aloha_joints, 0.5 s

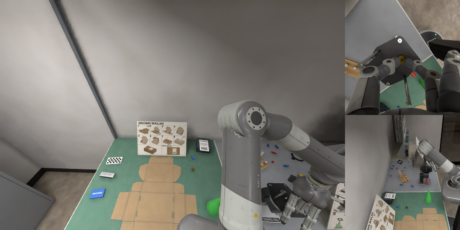R joints -21 44 -81 122 25 67 106, 346 -319 244, -11 -9 -99, -88 46 6, 8, tips 0 -17 175, 30 111 168, 0 14 177, -30 114 166. Torso joints 841. Base. Camera 23 182 903, 75 22 -62, 28 -96 0
[-0.370, 0.764, -1.417, 2.132, 0.429, 1.168, 1.856, 0.05, 0.000, -0.017, 0.175, 0.030, 0.111, 0.168, 0.000, 0.014, 0.177, -0.030, 0.114, 0.166, 0.841, 0.000, 0.000, 0.000]

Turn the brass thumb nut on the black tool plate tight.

[-0.278, 0.575, -1.295, 2.128, 0.310, 1.093, 1.452, 0.10, 0.000, -0.021, 0.176, 0.030, 0.121, 0.161, 0.000, 0.018, 0.178, -0.030, 0.124, 0.157, 0.841, 0.000, 0.000, 0.000]
